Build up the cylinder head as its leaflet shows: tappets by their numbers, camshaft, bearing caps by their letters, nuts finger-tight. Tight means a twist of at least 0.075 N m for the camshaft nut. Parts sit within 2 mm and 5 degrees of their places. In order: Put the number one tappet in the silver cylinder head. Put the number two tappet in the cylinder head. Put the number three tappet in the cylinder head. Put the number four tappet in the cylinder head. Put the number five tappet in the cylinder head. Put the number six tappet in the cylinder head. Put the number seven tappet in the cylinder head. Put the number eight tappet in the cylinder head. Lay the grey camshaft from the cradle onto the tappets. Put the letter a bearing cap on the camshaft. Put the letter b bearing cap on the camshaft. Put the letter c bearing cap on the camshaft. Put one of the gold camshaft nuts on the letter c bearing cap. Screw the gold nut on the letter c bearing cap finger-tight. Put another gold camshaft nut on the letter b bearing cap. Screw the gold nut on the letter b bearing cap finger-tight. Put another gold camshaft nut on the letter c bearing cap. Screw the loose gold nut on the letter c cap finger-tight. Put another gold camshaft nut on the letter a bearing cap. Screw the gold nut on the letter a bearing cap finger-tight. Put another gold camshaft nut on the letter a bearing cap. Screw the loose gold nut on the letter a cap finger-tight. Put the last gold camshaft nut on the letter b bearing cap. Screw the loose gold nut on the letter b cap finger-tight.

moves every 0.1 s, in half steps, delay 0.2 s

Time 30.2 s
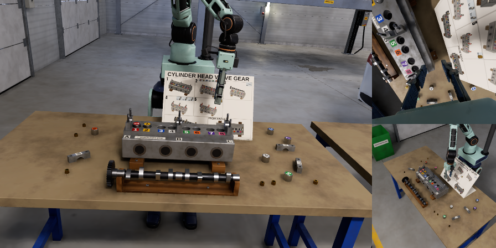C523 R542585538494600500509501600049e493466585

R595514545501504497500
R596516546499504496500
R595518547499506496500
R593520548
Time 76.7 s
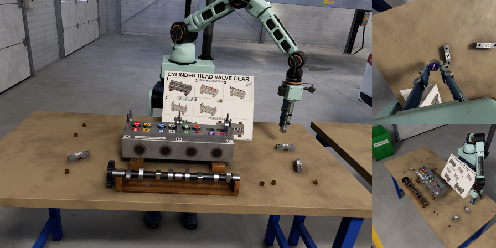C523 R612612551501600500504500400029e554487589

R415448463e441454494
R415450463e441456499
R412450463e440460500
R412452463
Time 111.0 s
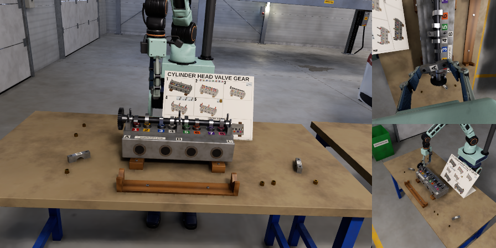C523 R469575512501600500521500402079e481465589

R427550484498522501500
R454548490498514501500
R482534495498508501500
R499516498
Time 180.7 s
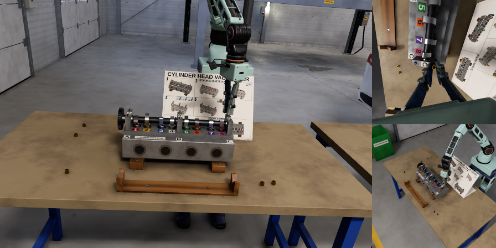C523 R546591519501600500456501590012e521473588

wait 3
R503500501
hold
hold
R503500501500548500500e512496499
R503500501500596500500
R503500501500616500500
R503500501500616500500
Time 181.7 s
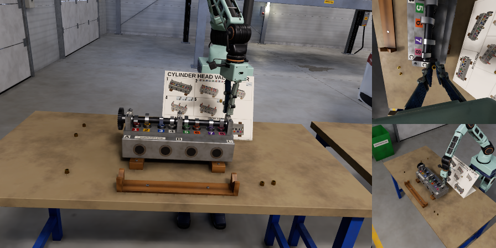C523 R546591519500600499489501599012e524471588

R503500498500618500500
R503500498500616500500
R503500498500616500500
R503500498500620500500
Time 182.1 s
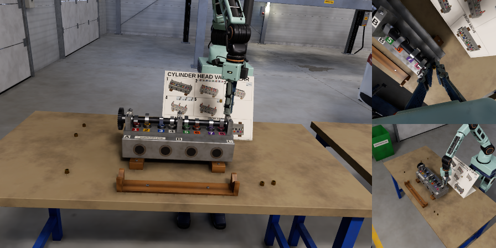C523 R546591519500600500568500573012e532469588

R502500496500618500500
R501500497500618500500e529496497
R501500497500618500500
R501500497498618501500
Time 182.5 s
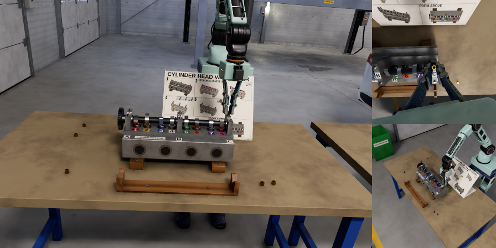C523 R547591519500600500600500505012e539467588

R501500497498618501500
R501500497498618501500
R499500498500616500500
R499500498500616500500
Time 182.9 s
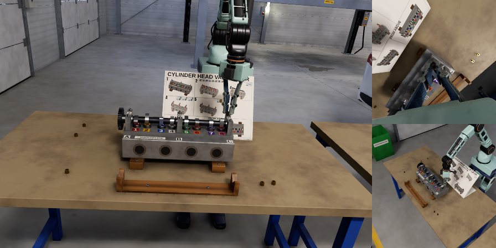C523 R547591519500600500568500426012e547467588

R499500498501618502500
R499500498499616503500
R497500499499616503500
R497500499498616501500e529504500
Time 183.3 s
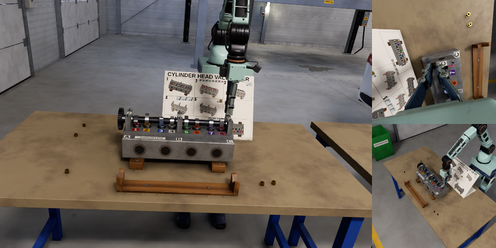C523 R547591519500600500477500403012e555467587

R498500501500618500500
R498500501500616500500
R498500501501618502500
R498500501501612502510
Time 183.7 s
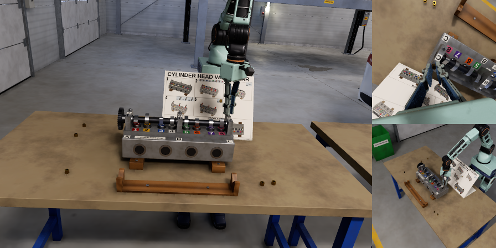C523 R547592519501600500417501445012e561468587

R498500501501570502500
R501500502
hold
R502500499500492500500
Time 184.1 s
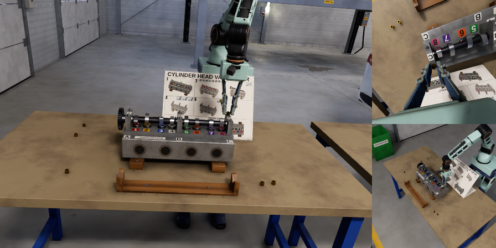C523 R547591519500600500400500506023e567470587

R500500500500452500500
R500500500500408500500
R500500500500386500500
R500500500500382500500
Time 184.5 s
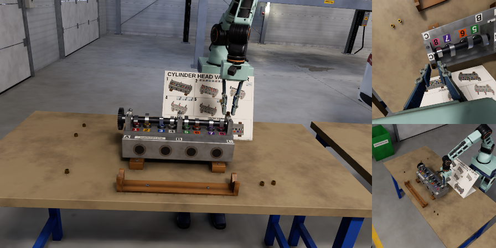C523 R547592519500600500401500483023e564469587

R500500500500382500500
R500500500500384500500e458492502
R500500500502384499500
R498500501502384499500
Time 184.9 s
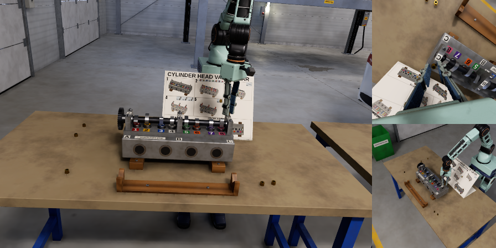C523 R547592519500600500450500413023e556467588

R500500500499384498500
R500500500499382498500
R500500500500384500500
R500500500503384501500
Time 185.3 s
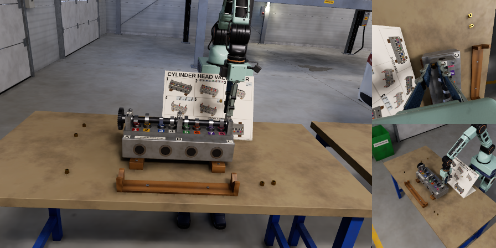C523 R547591519500600499535499406023e548466588

R500500500502384499500
R500500500500382500500
R500500500500384500500
R502500499500382500500
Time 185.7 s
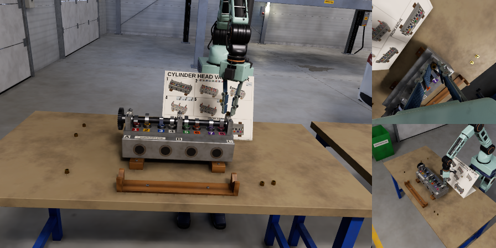C523 R547591519500600500594500466023e541467588

R500500500502382499500
R498500501502386499500e458510499
R500502500500384500500
R500500500500386500500
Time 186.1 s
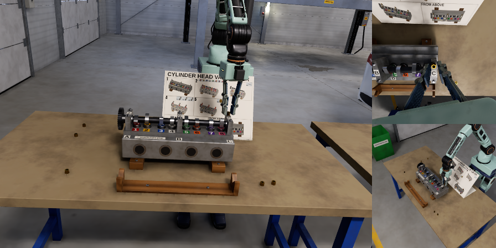C523 R547591519500600500586500551023e533468588

R501500502500384500500
R500500500500384500500
R500502500502384499500
R500500500502390499485
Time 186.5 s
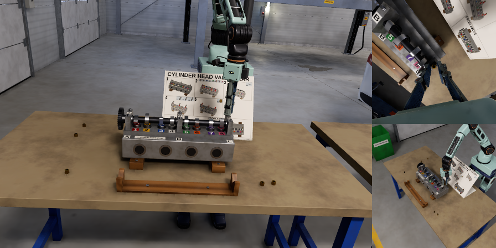C523 R547591519500600500517500598023e526470588

R500500500500432500500
R500500500499474498500
R502500499
hold
